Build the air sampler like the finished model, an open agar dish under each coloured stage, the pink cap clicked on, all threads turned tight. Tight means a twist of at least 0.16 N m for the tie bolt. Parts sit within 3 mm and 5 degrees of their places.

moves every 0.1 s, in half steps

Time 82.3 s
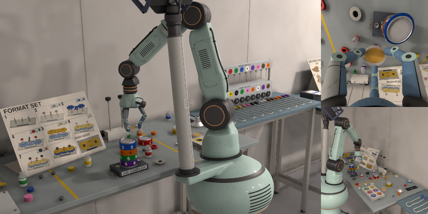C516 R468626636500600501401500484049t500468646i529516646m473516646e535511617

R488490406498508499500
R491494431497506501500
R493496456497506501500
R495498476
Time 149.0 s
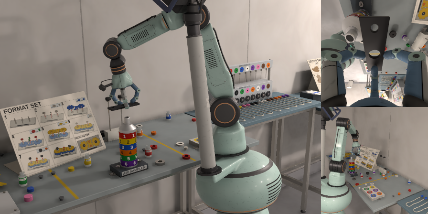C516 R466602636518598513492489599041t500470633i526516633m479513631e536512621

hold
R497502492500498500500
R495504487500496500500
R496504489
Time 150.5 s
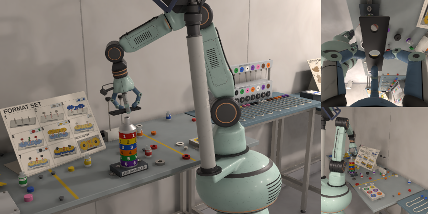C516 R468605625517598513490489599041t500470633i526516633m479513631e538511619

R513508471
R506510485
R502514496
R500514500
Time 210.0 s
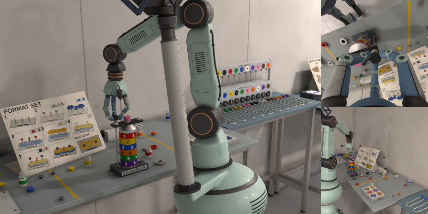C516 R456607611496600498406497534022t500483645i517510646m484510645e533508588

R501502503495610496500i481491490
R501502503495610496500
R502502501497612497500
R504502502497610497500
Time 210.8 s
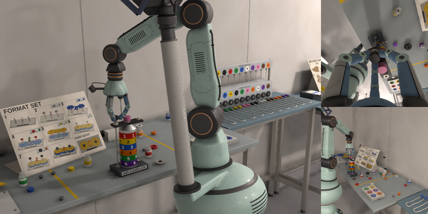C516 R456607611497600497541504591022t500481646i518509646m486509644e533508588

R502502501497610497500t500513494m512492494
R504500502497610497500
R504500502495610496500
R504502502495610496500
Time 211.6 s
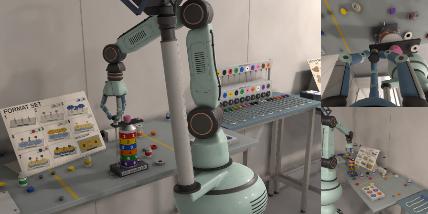C516 R455607611497600498600503492021t500480646i515510645m484508645e533508588

hold
hold
R504496502
hold
Rt500515493i486491492
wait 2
R502498501
R500500500t500511495i489493494m511494494
R500500500500500500500t500504498i496497498m504498498
Rt500499500i501500500m499500500
Rt500497500i502501500m498501500
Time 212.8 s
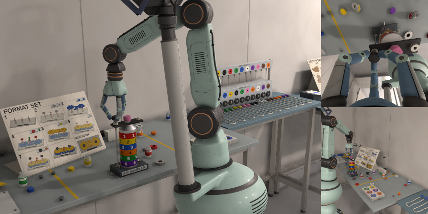C516 R455607611497600498600503492024t500479646i516510645m483509646e533508588

R500500500500492500500m498501500
R500500500502454501500
R500500500504416502500
R500500500503398503500
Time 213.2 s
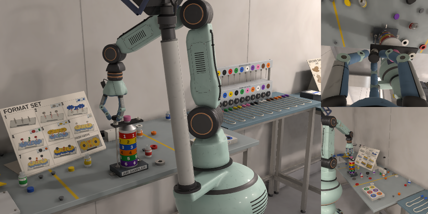C516 R455607611497600498597504525028t500477646i518511645m481510646e533508588

R500500500503394503500t500501500
R500500500503392503500
R500500500503394503500
R500500500505394504500
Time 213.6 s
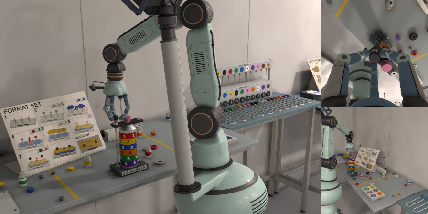C516 R455607611497600497549504587027t500478646i518511645m481510646e533508588

R500500500505394504500
R500500500504394502500
R500500500504394502500
R500500500503394503500
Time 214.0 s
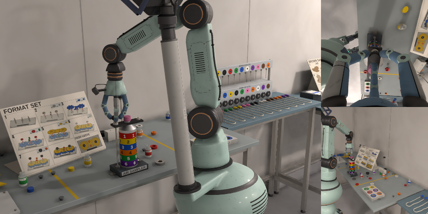C516 R455607611497600498472501596028t500478646i518511646m481510646e533508588

R500500500503394503500
R500500500505394504500
R500500500506394502500i499498499
R501500498504394502500
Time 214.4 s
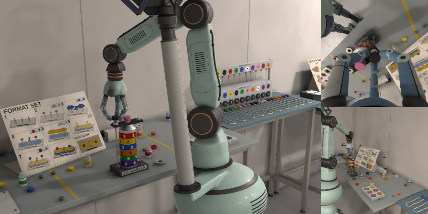C516 R455607611496600498412498547028t500478646i519511646m481510646e533508588

R500500500504392502500
R500500500503394503500i498499499
R500500500503394503500
R500500500503394503500
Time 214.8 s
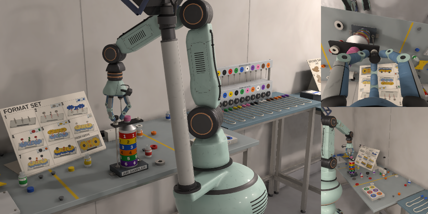C516 R455607611497600497405496468027t500478646i518510645m480510646e533508588

R500500500505394504500
R500500500505392504500i499499500
R500500500504392502500
R500500500504394502500
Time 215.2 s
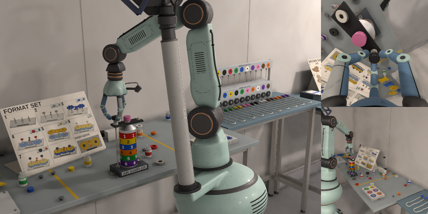C516 R455607611497600497458496409027t500478646i517510645m480510646e532508588

R500500500505394504500
R502500501505394504500i501500500
R502500501503394503500t500503501i503501502m503500501
R500500500504392502500m499502501
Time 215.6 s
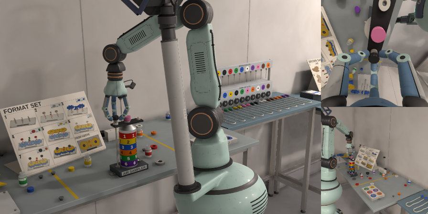C516 R456607611497600497536499407027t500478646i518510645m481510646e533508588

R500500500506398502500t500502500i502501501m500501500
R500500500503436503500t500504497i493497497m507497496
R500500500499478502500t500510495i486492493m514492493
Rt500514493i482490490m518490490
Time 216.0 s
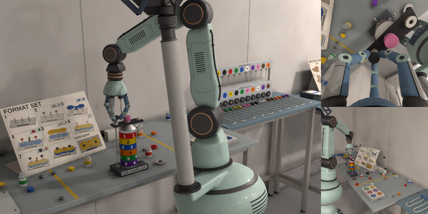C516 R455607611497600498576501435023t500480646i516509645m483510645e533508588

Rt500511495i489493494m514492493
Rt500508496i492495496m511494495
hold
hold
R502498501t500508497
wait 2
R500498500499544497500
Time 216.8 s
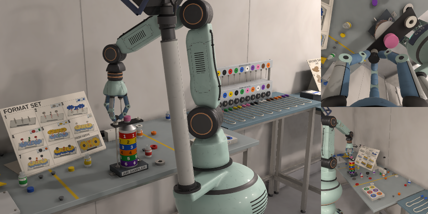C516 R455607611497600497573501431022t500480646i515509645m483510645e533508588

R500498500497590497500t500509496i491494496m512493495
R502498501497606497500t500511495i489494494m513491493
R502498501497606497500t500512495i487493493m514490492
R502498501497606497500t500512494i486492492m516489491
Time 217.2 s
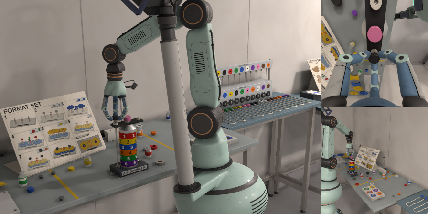C516 R455607611497600498502498400021t500481646i515509645m483510646e533508588

R502498501496606498500
R502498501496606498500
R502498501495606496500
R502498501495606496500
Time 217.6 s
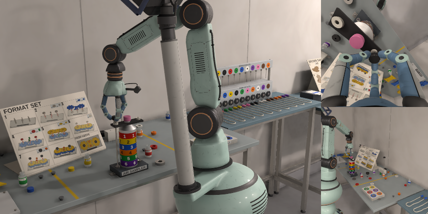C516 R455607611497600498429496429021t500482645i516509645m484510646e533508588

R502498501495606496500
R502498501497604497500t500511495m515488490
R502498501497606497500
R504498502494608498500
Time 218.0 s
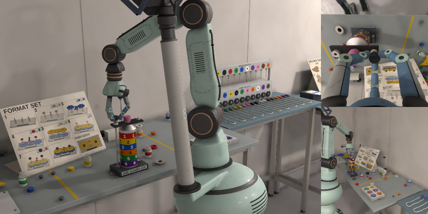C516 R455607611497600498400497501021t500482645i516509645m484510645e532508588

R504498502494608498500i485492491m514487491
R504498502497606497500
R502498501497608497500
R502498501494606498500i483492491m512487492
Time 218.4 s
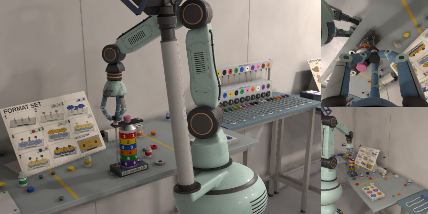C516 R455607611497600498432499573021t500481645i517508645m485510645e532508588

R504498502494608498500
R504498500497606497500
R503498499497606497500
R503498499496606498500
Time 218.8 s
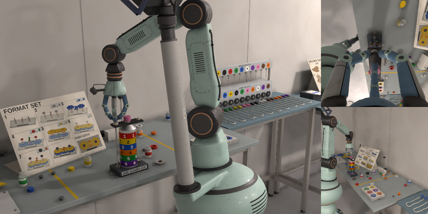C516 R455607611497600498506502600021t500481646i516508645m485509645e532508588

R504498500496606498500
R503498499494606498500
R503498499494608498500
R503498499497606497500
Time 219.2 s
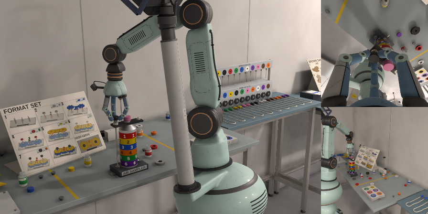C516 R455607611497600498576504565021t500480646i516508645m484508645e533508588

R503498499497606497500
R501498498496606498500
R501498498496600498500t500510496i488495494m509491495
R500498500496562498500t500503498i496498498m503497498
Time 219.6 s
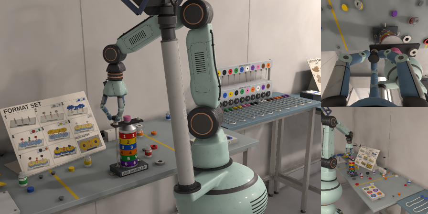C516 R455607611497600498600503497022t500480646i516508645m483508645e533508588

R500498500498524499500t500499500i501500500m500501500
Rt500497500i503501500m498501500
R500500500500492500500t500498500
R500500500502454501500
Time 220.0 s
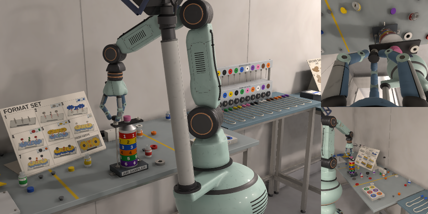C516 R456607611497600497600503499027t500477646i518509645m481509645e533508588

R500500500504414502500
R500500500503398503500i501501500
R500500500503396503500
R500500500505394504500i501502501m499502500
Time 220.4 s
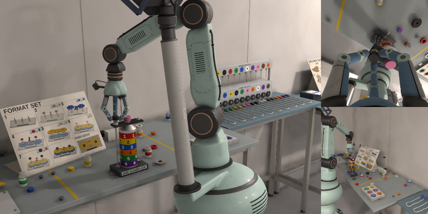C516 R455607611497600498573504569028t500477646i519510645m481509645e533508588

R500500500505394504500t500499500i502502501m498502501
R500500500504396502500
R500500500504394502500i501501501
R500500500503394503500m499501500
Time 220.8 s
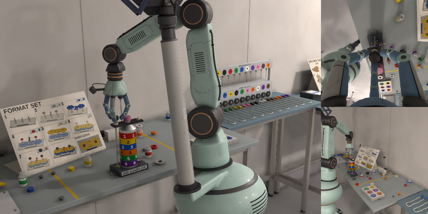C516 R455607611497600498501502600032t500476646i521511646m480511646e533508588

R500500500503394503500i500501500m499501500
R500500500503394503500i500501500
R500500500503394503500
R500500500506394502500
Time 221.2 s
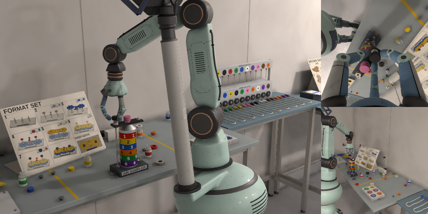C516 R456607611497600497429499570033t500476646i521512646m479512646e533508588

R500500500506394502500
R500500500503394503500
R500500500503394503500
R500500500504394502500
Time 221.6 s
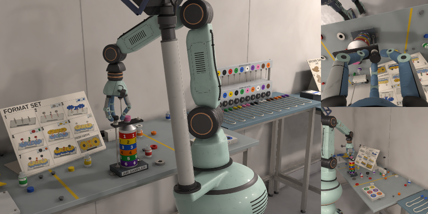C516 R456607611497600498400496498033t500476646i521512646m479512646e533508588

R500500500504394502500
R500500500503396503500
R500500500505394504500
R500500500505394504500
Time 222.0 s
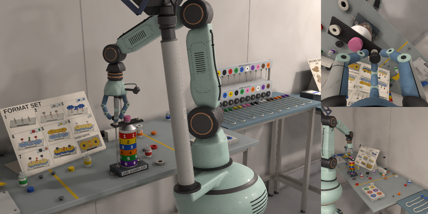C516 R456607611496600498432496427033t500476646i521512646m479512646e533508588

R500500500504394502500
R500500500504394502500
R500500500503394503500
R500500500503394503500
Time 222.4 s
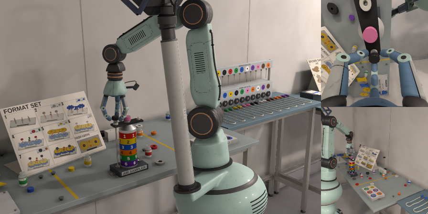C516 R456607611497600497505497400033t500476646i521512646m479512646e533508588

R500500500505392504500t500504500i496498500m504498500
R500500500505390504500
R500500500503398503500t500504500i496497500
R500500500502438501500t500499500i499499500m501500500
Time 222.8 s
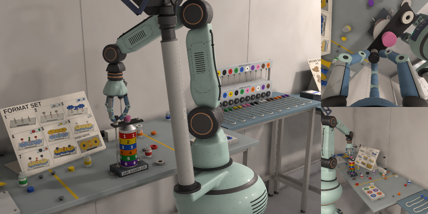C516 R455607611497600497572500431026t500479647i517510647m481511647e533508588

R500500500502478501500t500506498i493496497m507496497
Rt500511495i487493493m514492493
Ri489493494m512493494
R500498500500508500500
